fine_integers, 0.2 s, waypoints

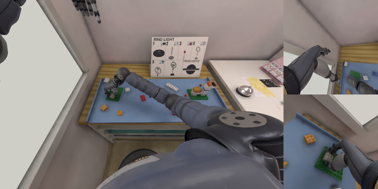R 568 0 889, 1 1 -100, 53 84 1, 26, tips 17 27 124, 25 67 126, 7 67 125, -10 43 56, -22 42 51. L 648 -45 1312, 0 0 -100, -98 -18 0, 96, tips 15 12 123, 21 -106 124, 4 -106 125, -13 -107 122, -28 -104 102. Head -24 53. Camera 117 -29 1429, 55 -24 -80, -40 -92 0
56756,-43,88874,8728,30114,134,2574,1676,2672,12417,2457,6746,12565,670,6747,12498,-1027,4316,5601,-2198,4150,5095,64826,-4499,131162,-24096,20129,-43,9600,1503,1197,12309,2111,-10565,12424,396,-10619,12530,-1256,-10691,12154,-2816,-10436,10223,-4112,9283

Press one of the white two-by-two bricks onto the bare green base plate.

56725,-150,87859,8722,30141,77,1108,1865,5195,11539,2232,5224,12143,605,5644,12107,-1061,4268,5557,-2133,4072,5157,64940,-4515,131099,-24101,20132,-31,9600,1502,1197,12309,2111,-10565,12424,396,-10618,12530,-1256,-10691,12154,-2816,-10436,10223,-4109,9283
